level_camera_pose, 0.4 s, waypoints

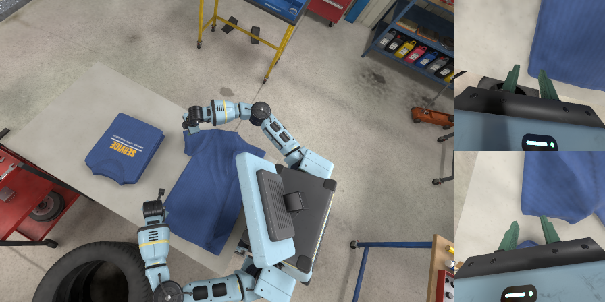R -46 1148 594, -21 97 10, 45 19 -87, 44. L -161 1146 136, -7 100 5, 89 9 -45, 38. Base. Camera 2043, 14 91 38, 99 -15 0
R489787399479597510545519413044 L460786284493600505589509455038 B500500500

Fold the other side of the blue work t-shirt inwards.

R486793400493600502580507440044 L459792284498600502589503454038
